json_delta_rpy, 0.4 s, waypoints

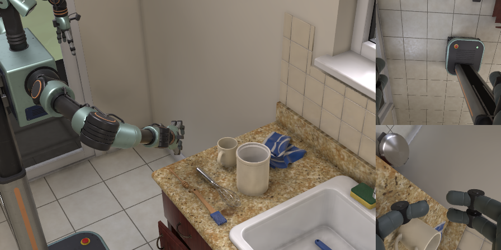R 501 -334 132, 62 52 -59, 33 51 80, 19, tips 0 -19 129, 12 17 130, -12 17 130. L 314 326 316, 0 0 -100, 0 -100 0, 126, tips 0 75 145, 12 -74 147, -12 -74 147. Camera -253 -1779 1339, 39 72 -58, 86 -51 -5

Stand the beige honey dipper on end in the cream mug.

{"right": {"position": {"x": -25.3, "y": 0.1, "z": -32.7}, "rotation": {"roll": -2.3, "pitch": 6.3, "yaw": -17.7}, "thumb": {"thumb_x": 0.0, "thumb_y": 0.7, "thumb_z": -0.4}, "index": {"index_x": 0.0, "index_y": 0.9, "index_z": -0.1}, "middle": {"middle_x": 0.0, "middle_y": 0.9, "middle_z": 0.0}}, "left": {"position": {"x": -0.5, "y": -0.1, "z": 0.3}, "rotation": {"roll": 0.0, "pitch": -0.1, "yaw": 0.0}}}
